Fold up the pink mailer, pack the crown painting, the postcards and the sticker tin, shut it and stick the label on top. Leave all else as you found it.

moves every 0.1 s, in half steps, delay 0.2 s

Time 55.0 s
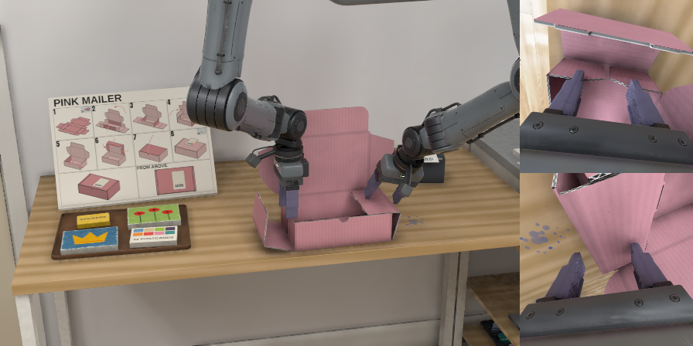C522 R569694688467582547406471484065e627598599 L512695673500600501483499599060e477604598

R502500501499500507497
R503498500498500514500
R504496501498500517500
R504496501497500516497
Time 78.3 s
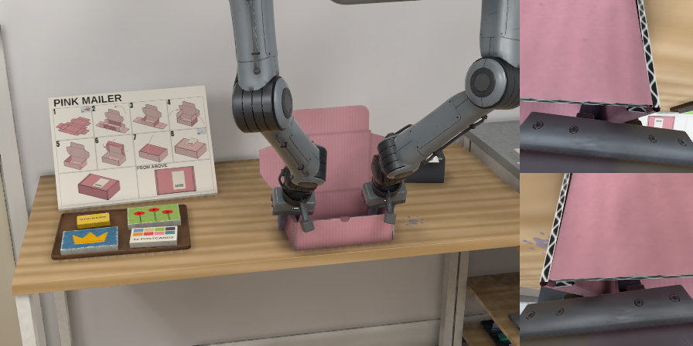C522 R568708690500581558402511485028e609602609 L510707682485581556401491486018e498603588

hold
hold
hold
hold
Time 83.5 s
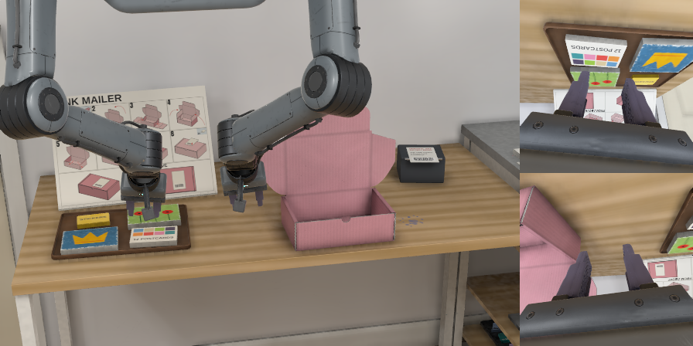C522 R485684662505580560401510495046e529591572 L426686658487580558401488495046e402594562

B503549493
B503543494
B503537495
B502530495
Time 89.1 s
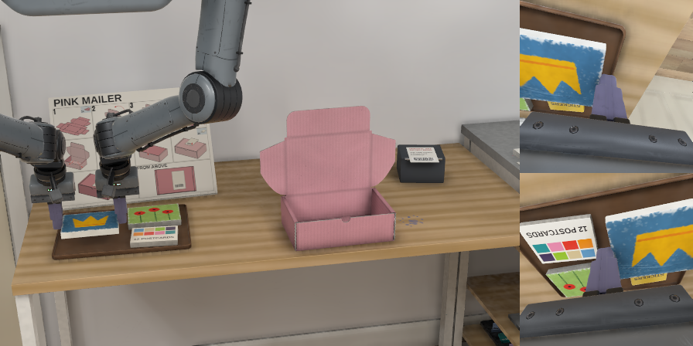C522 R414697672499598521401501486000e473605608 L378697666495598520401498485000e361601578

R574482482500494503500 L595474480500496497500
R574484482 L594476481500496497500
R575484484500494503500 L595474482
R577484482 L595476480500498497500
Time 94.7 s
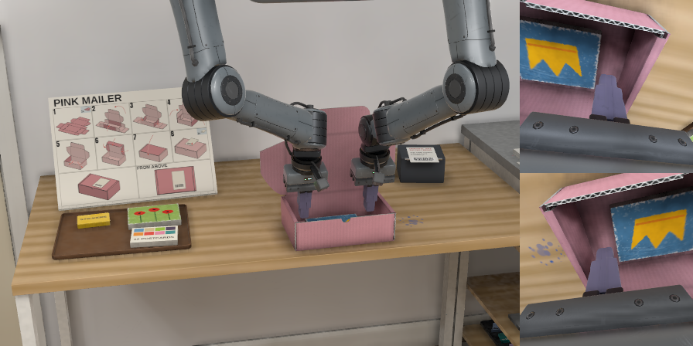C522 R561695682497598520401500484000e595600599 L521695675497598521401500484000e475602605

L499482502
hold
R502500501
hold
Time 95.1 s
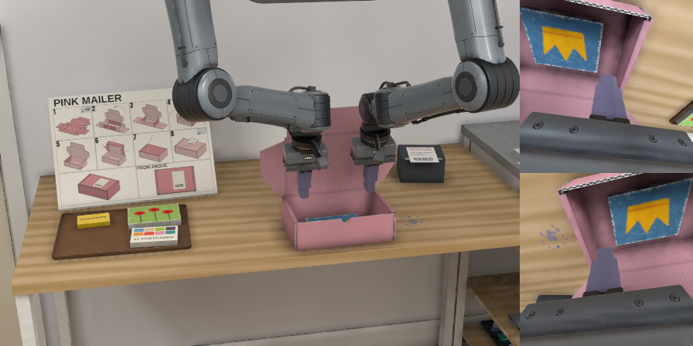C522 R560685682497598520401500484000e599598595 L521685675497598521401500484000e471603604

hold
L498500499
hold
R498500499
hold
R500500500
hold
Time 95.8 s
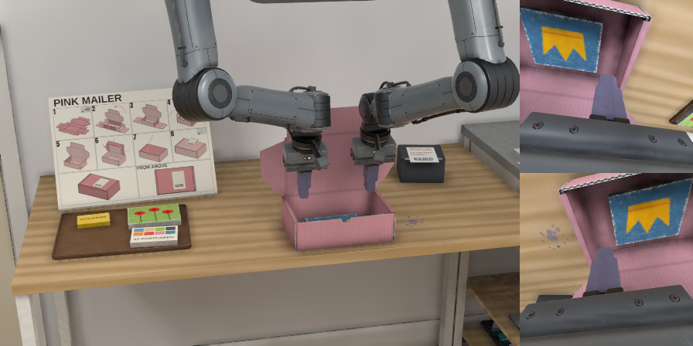C522 R561685682497598520401500484000e599598595 L521685675497598520401500484000e471603604

Re488500495
Re462498485
Re443498480
Re438498480
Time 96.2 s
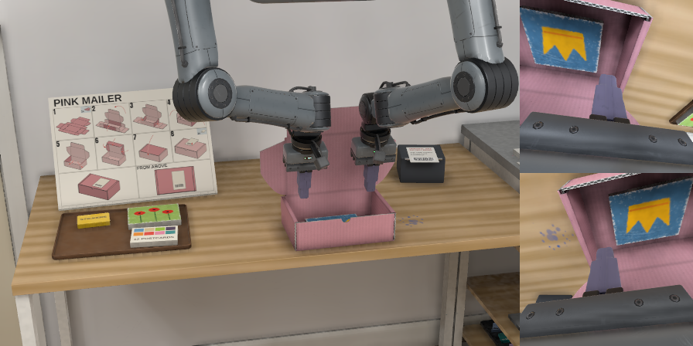C522 R561685682497598520401500483000e598598595 L521685675497598520401500484000e471603604

Re437496484
Re437494487
Re434492490
R503498503500496500500e446492495 L493500496500504500540
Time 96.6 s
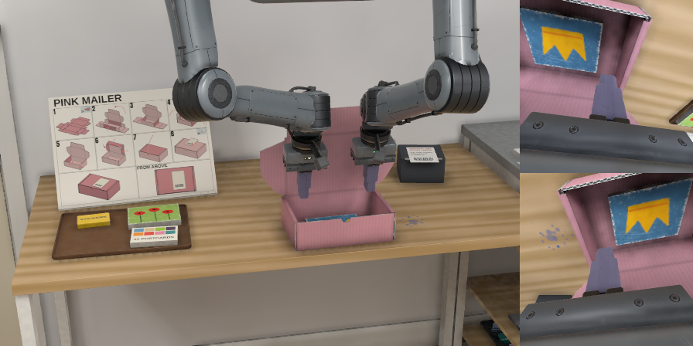C522 R561685682497598520401500484000e584597591 L521685675497598520401500484000e471603604

R510490506500482497500e487498502 L470500489499518502540
R520482510497468495500e524506505 L449502485496530502540
R525478511497464495500 L439502484495534503540
R524478513497464495500 L439502484495534503540
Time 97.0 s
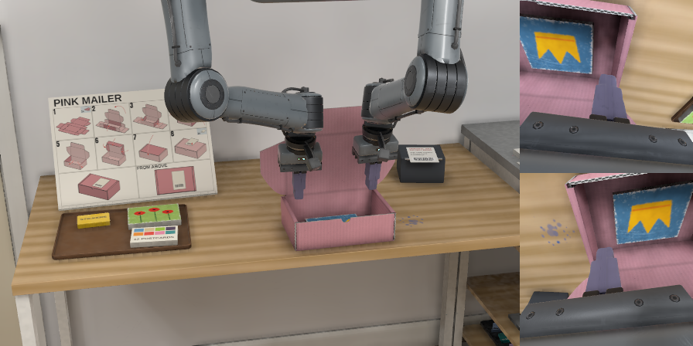C522 R562684683496598519403501474000e575596589 L516686674498598520400499493005e467603603

R524478513495464496500 L440502487497534503540
R522478514497464497500 L440504490497534503540
R524480513497464497500 L439504494496534502532
R525480511497464495500 L439504497496534502500
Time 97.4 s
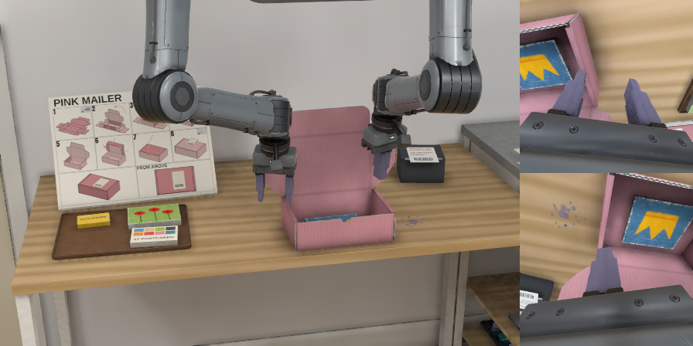C522 R568679685495599515415503448000e582598591 L503686671500599517402496520062e453601598

R524478513497464495500 L439504500495534503500
R524480513495464496500 L441506504495534503500
R522480514497464497500 L439506505497534503500
R524478513498464496500 L438506507497534503500
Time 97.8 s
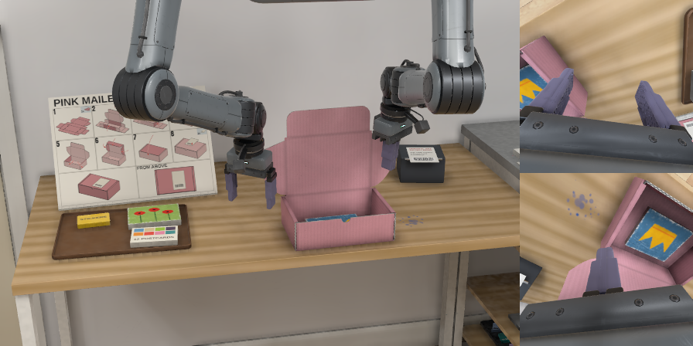C522 R573674688494599511433505426000e584599594 L489687670502599513411496545087e445598593

R525478511497464495500 L439506505496534502500
R526480512495464496500 L440506508496534502500
R524480513495464496500 L438506507496534502500
R524478513497464495500 L438506507495534503500
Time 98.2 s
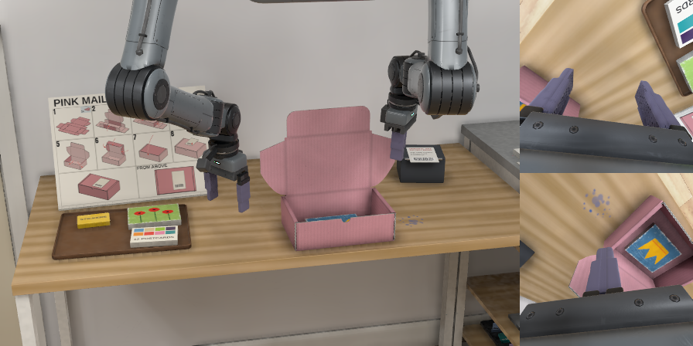C522 R579669691495600507457504410000e582600597 L475688672503599510426495568087e442596590

R526478512498464496500 L441506507496534505500
R525478514497464497500 L441508507497534503500
R522480511495464496500 L437508506496534502500
R524480513497464495500 L439508505495534503500
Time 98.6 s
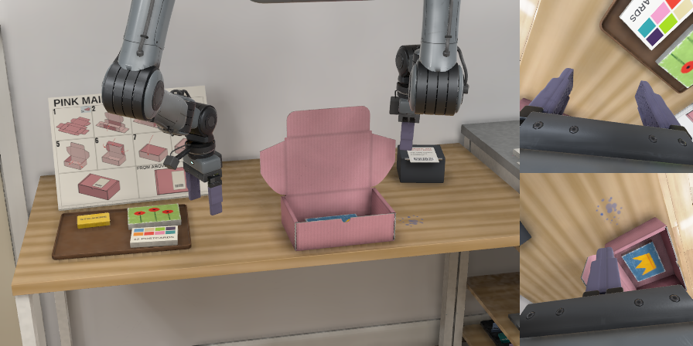C522 R584665693497600504484503401000e578602602 L462690673502600506447496585087e440596592

R525478514497464495500 L441512504495534503500
R522482511497468497500 L441518501497534503500
R510490506498482499500 L440522498497534503500
R503498500 L440528493496530502500
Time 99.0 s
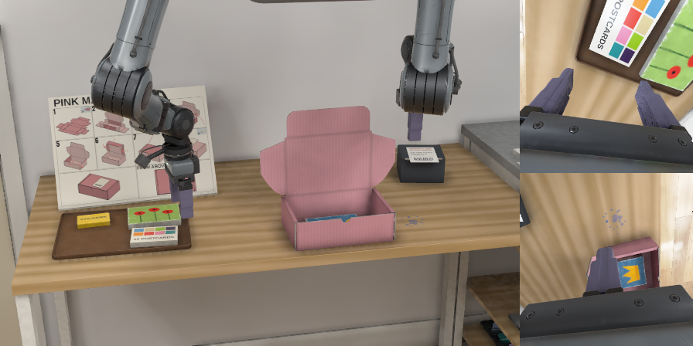C522 R589660696499600500512501401000e575603608 L448692674501600502472498596087e434596597

L437538490496522502500
L440538490499512502500
L466520494
L491506498500502500500
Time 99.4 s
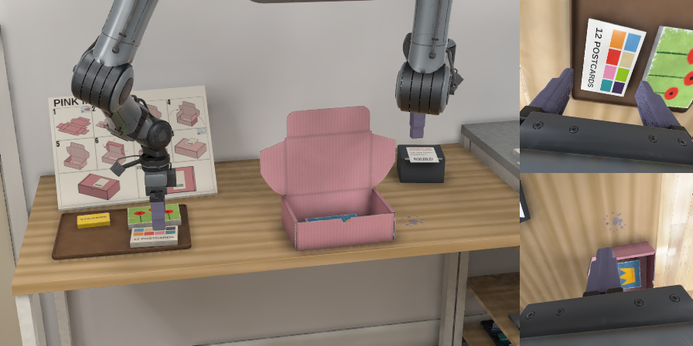C522 R590659697500600500517500401000e574604610 L434700673500600500492500600087e425594602

hold
hold
L500514503
L505530504
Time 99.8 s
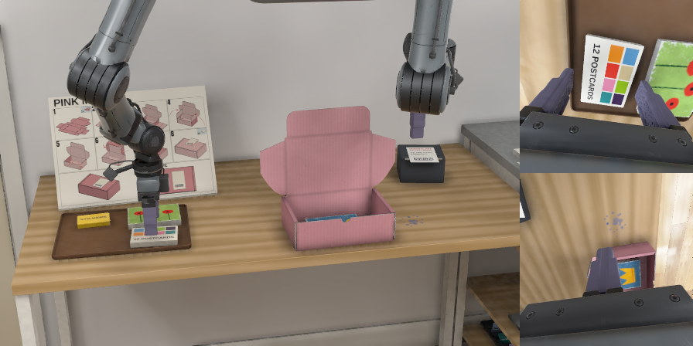C522 R590659697500600500517500401000e574604610 L432701672500600500493500600087e423593604

L507534504500502500500
L503530500
L500518500
hold
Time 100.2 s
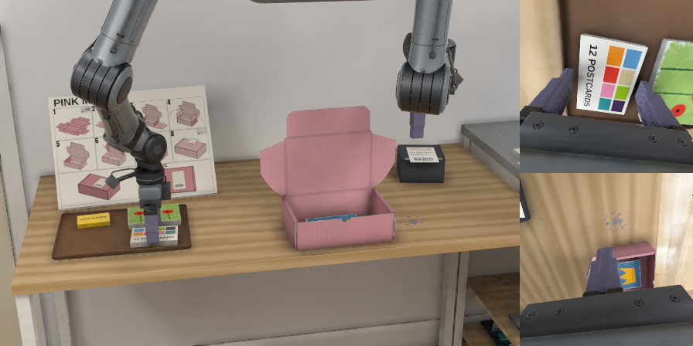C522 R590659697500600500516500401000e574604610 L432707673500600500494500600087e423595607

hold
hold
L500500500500500500497
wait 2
L500500500500500500497
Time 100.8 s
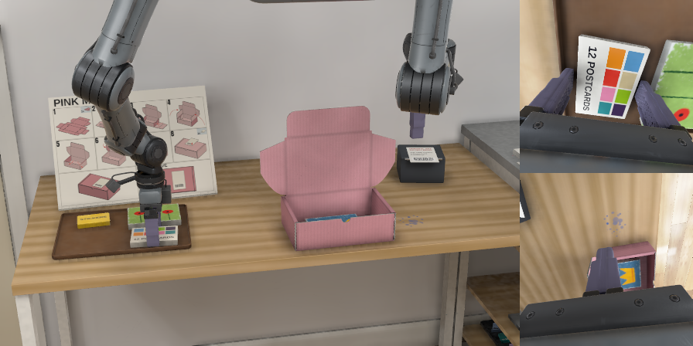C522 R590659697500600500516500401000e574604610 L432709673500600500494500600087e424595608

hold
L500500500500500500497
hold
L500500500500500500497
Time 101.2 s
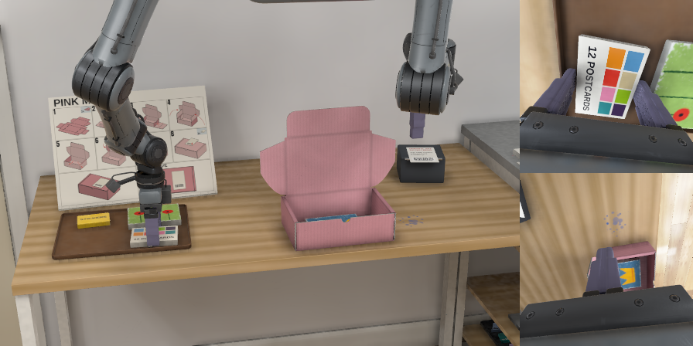C522 R590659697500600500516500401000e574604610 L432709673500600500494500600081e424595608

hold
L500500500500500500497
L500498500
L500488500
L498472499e502496483
L500448500500500500497
L501432498
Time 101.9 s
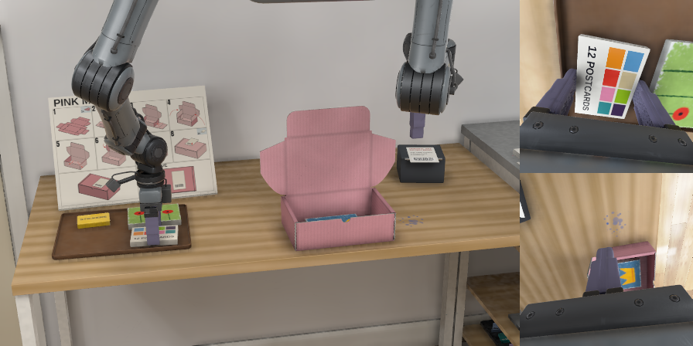C522 R590659697500600500516500401000e574604610 L432708673500600500494500600078e424595607

L497452500
hold
L502500501
hold
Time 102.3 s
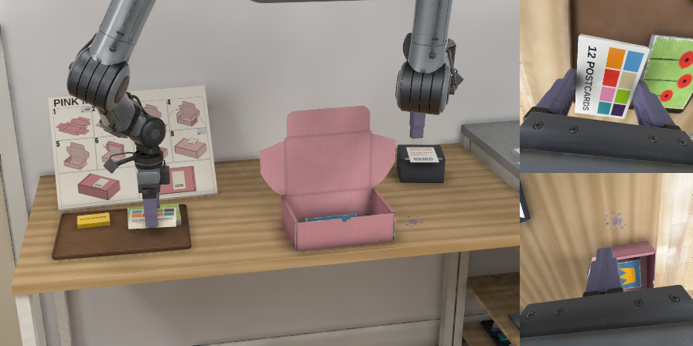C522 R590659697500600500516500401000e574603610 L432696673500600500494500600078e423593602

hold
hold
L534472498500498500500
L569446497500496500500
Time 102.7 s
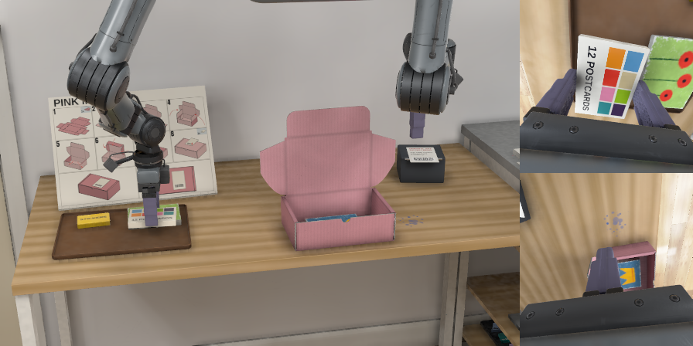C522 R590659697500600500516500401000e574603610 L432696673500600500494500600078e423593602

L587452491
L593468488500498500500
L596484488500496500500
L598496485500496500500
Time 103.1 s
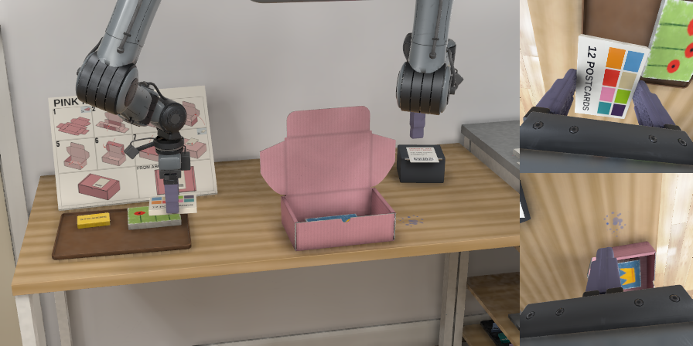C522 R590659697500600500516500401000e574603610 L447687672500600500492500600078e428594598

L598498485500496500500
L600498486
L600500492500498500500
L598500498500496500500
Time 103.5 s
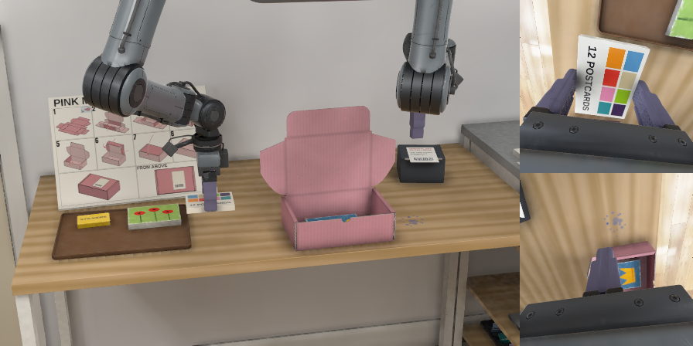C522 R590659697500600500516500401000e574603610 L469686668500600500489500599078e431595597

L600498505
L599498512501498498500
L599500518501496498500
L598500519
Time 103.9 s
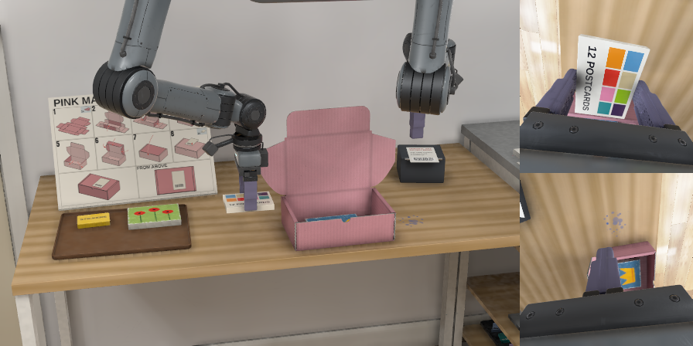C522 R590659697500600500516500401000e574603610 L492686668499600500487500599078e434599605

L599500520498498499500
L599500520500498500500
L599498520
L596502521
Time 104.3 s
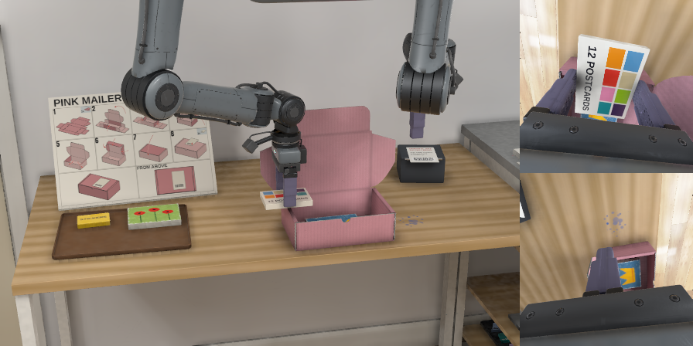C522 R590659697500600500516500401000e574603610 L514686672500600500484500599078e445604617

L590518518
L576540516
L545568510
L516584503
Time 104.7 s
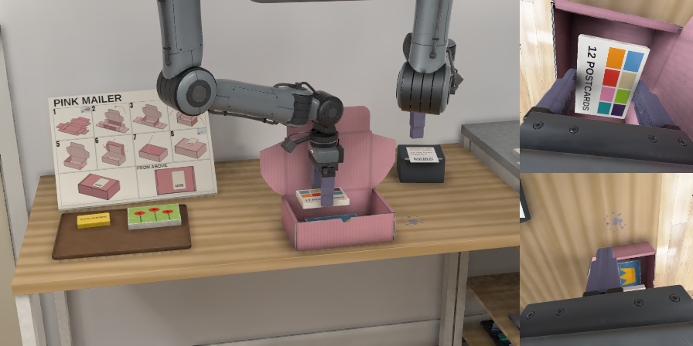C522 R590659697500600500516500401000e574603610 L533688676499600500484500599078e460606629

L498568499
L498540499
L500516500
hold
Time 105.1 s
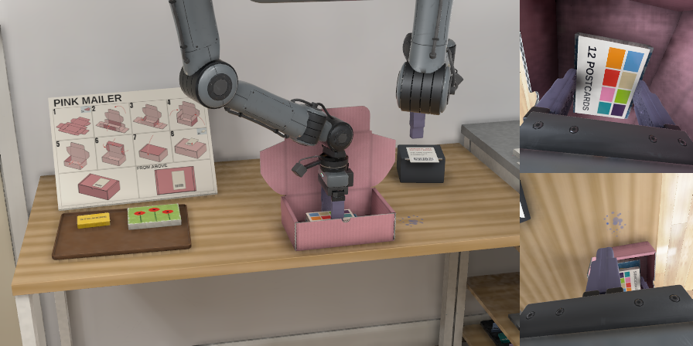C522 R590659697500600500516500401000e574603610 L539704677499600500484500599078e471605636

L497502500
hold
L498502499500500500511
hold
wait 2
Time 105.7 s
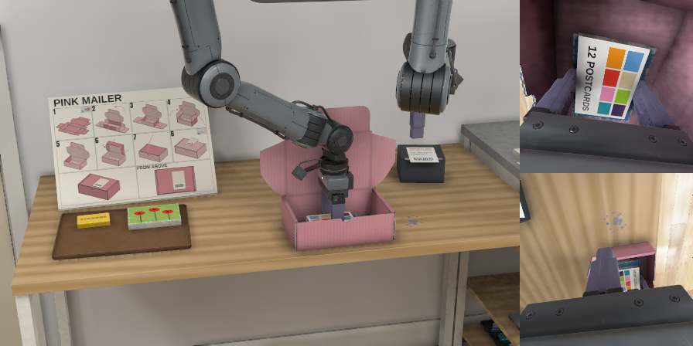C522 R590659697500600500516500401000e574603610 L539705677500600500484500599078e472604637

hold
hold
L499492502
L499456502
L496420499
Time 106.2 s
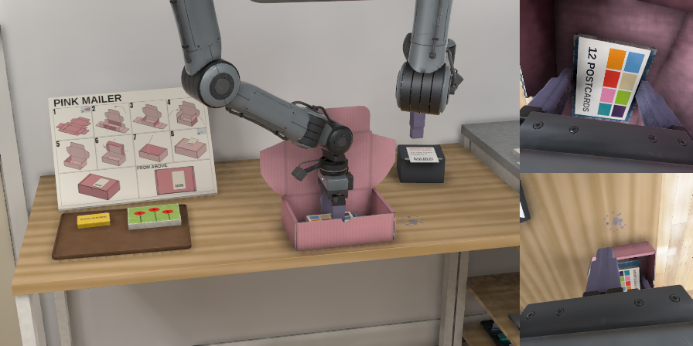C522 R590659697500600500516500401000e574603610 L539705677500600500484500599089e472604637

L471416491
L444434485
L419462480
L406486476500498500500
